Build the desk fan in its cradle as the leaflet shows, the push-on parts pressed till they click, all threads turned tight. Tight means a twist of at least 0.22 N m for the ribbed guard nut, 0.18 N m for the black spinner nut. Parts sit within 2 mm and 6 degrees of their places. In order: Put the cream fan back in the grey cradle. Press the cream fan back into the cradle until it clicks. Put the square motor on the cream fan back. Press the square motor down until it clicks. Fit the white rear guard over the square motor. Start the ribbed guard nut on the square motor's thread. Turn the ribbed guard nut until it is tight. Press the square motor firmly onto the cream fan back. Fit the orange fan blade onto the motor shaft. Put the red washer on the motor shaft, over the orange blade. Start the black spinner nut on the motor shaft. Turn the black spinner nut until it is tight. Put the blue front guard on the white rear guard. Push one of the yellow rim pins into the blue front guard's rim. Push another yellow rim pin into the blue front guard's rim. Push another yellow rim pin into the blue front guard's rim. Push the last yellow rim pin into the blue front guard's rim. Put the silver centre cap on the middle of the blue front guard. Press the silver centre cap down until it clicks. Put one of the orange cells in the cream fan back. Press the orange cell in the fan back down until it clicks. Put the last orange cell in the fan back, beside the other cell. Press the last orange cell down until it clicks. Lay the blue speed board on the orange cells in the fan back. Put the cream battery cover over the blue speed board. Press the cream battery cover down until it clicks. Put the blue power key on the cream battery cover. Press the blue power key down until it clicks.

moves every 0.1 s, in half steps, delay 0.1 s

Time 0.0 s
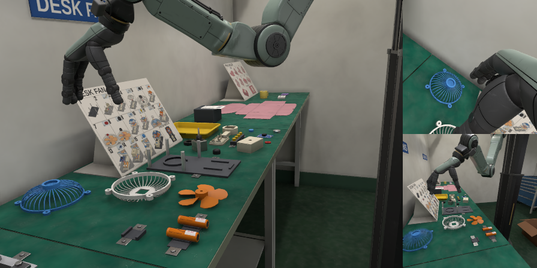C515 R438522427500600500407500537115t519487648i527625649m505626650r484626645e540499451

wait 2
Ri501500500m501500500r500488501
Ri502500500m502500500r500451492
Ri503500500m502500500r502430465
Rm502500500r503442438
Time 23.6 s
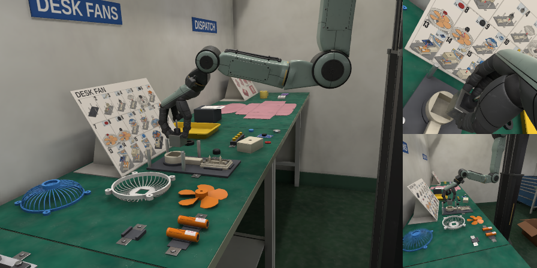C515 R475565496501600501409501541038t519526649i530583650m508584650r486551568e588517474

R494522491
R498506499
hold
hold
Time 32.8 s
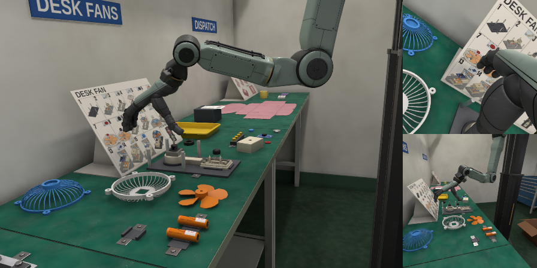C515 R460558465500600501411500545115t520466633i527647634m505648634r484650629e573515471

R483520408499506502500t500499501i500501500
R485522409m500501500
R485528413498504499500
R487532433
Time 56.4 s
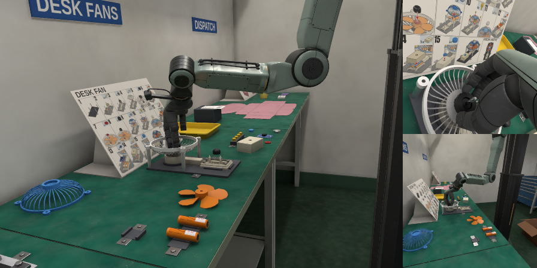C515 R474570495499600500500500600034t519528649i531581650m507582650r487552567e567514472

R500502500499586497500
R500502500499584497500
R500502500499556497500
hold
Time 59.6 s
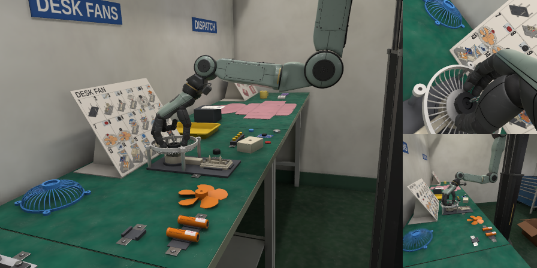C515 R474570495500600501402500482045t519524649i531588650m508588650r487548579e584517477

R500500500498440499500
R499500502500434500500
R499500502500432500500
R500500500499426497500
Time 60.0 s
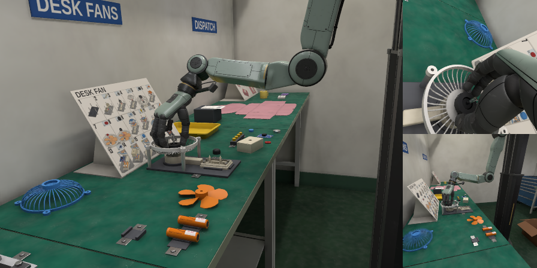C515 R474570495499600501426500433045t519524649i531588650m508588650r487548579e574515482

R500500500499418497500
R500498500499414497500
R502500501499412497500
R502500501499408497500
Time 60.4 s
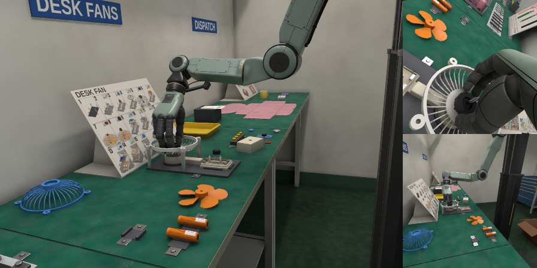C515 R474570495499600500475500403045t519524649i531588650m508588650r487548579e556508491

R500498500501408498500
R500498500501412498500
R501498498500442496500
R501498498502478497500
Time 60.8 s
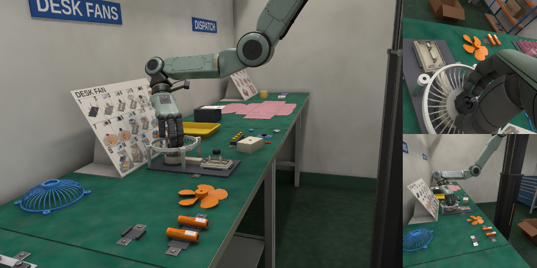C515 R474570495499600499533500406045t519524649i531588650m508588650r487548579e539499494

hold
hold
R500500500500502500500t500502500i500499500m500499500
R499500502500504500500t500505500i500495500m500496500
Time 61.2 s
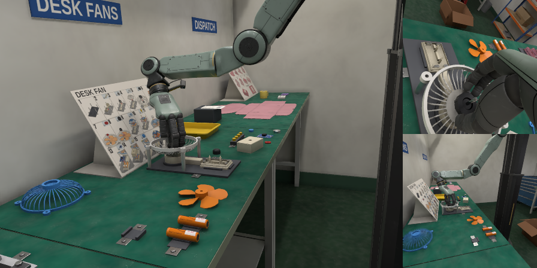C515 R474570495499600500535500406045t519524649i531588650m508588650r487548579e539499493

Rt500506500m500495500
R500500500500502500500t500505500i500494500m500495500
Rt500500499i500494500m500495500
Rt500501499i500499500m499500500
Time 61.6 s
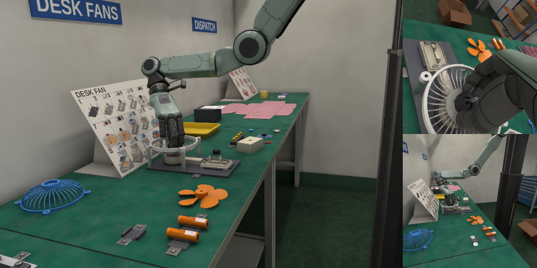C515 R474570495499600500533500406036t519527649i531582650m508583650r487548579e539499493

Rt500507498i499499499m500499499r500500499
Rt501512498i499497499m500498499r500500497
Rt501514498i499495499m500495499r500500496
R501500498500502500500r500500496
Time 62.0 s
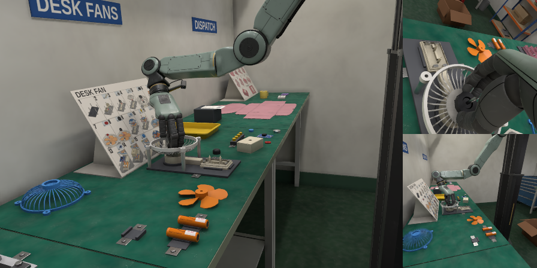C515 R474570495500600500533500406034t519529649i531582650m508583650r487548576e539499494

R501500498500508500500r500500497
R501500498500518500500r500500497
R501500498500546500500r500500497
R500500500500574500500r500501497
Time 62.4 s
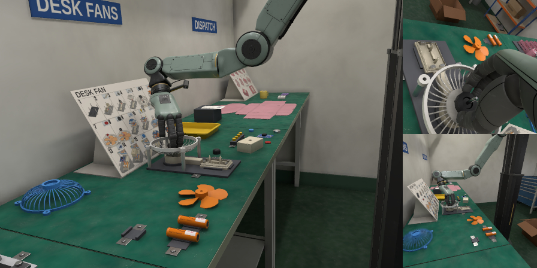C515 R474570495500600500515500401034t519529649i531582650m508582650r487548573e544502493

R500500500500588500500r500501497
R500500500500594500500
R498502499499592502500m500495498r500501497
R498502499499586502500
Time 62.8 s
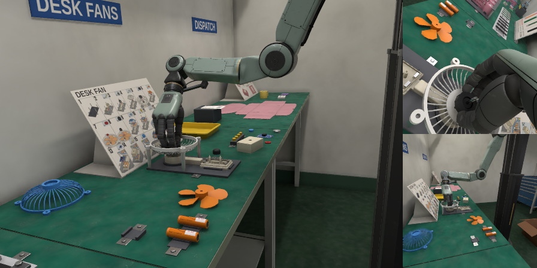C515 R474570495501600500449501414034t519529649i531582650m508582650r487550569e562511488

R500500500501582503500
R500500500501576503500r500502499
R498500499501570503500
R498500499502566501500
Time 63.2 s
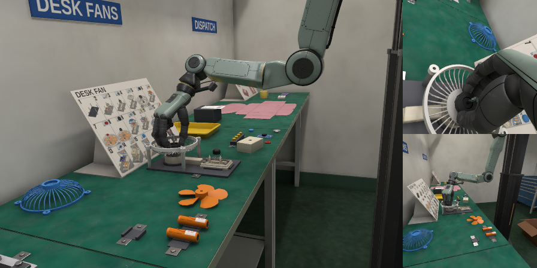C515 R474570495501600500408500462034t519529649i531582650m508582649r487552567e578516480

R497500501502560501500
R497500501502556501500
R499500502502554501500
R499500502501554503500
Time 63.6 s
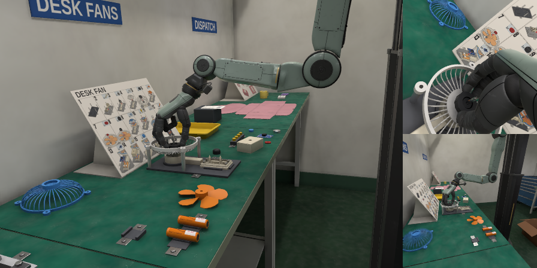C515 R474570495501600500400501504034t519529649i531582650m508582649r487552567e586517476

R499500502501552503500
R499500502502552501500
R497500501500552500500
R499500502500554500500
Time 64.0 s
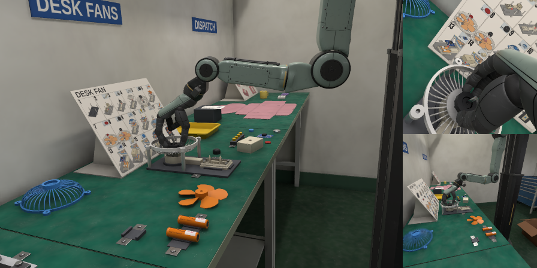C515 R474570495500600499410500543034t519529649i531582650m508582649r487552567e589517474

R499500502500554500500
R499500502501556498500
R499500502501556498500
R499500502501560498500
